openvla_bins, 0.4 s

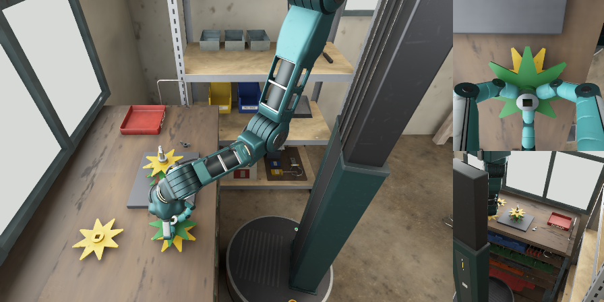R -154 214 745, 0 74 68, 87 33 -36, 28, tips 0 -24 135, 19 11 136, -18 10 136. Base. Camera 1518, 0 -74 -67

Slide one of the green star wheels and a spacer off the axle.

128 130 130 128 128 128 24 128 128 128 128 128 128 128 128 128 128 128 128
